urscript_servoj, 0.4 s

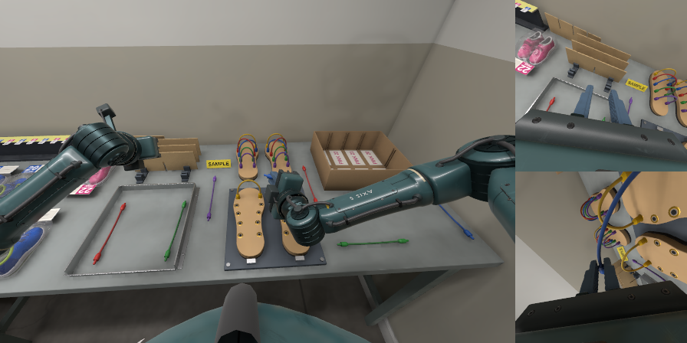R joints 85 33 -118 120 -7 -77 37, 521 -79 154, 94 15 -30, -32 23 -92, 11. L joints 48 47 -43 112 26 -82 -125, 582 268 213, 76 13 -63, 17 -98 2, 30. Torso joints 443. Base. Camera 113 -6 539, 75 -5 -66, -7 -100 0
servoj([1.4773, 0.5736, -2.0595, 2.0898, -0.1268, -1.3481, 0.6522]) # right
rq_move(228) # right
servoj([0.8439, 0.8137, -0.7543, 1.9545, 0.4588, -1.4329, -2.1877]) # left
rq_move(186) # left
set_torso([0.443])
set_base([0.000, 0.000, 0.0000])

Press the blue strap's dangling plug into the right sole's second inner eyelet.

servoj([1.5801, 0.2840, -2.0997, 1.9267, 0.3742, -1.5048, 0.1428]) # right
rq_move(255) # right
servoj([0.8428, 0.8144, -0.7540, 1.9549, 0.4589, -1.4314, -2.1876]) # left
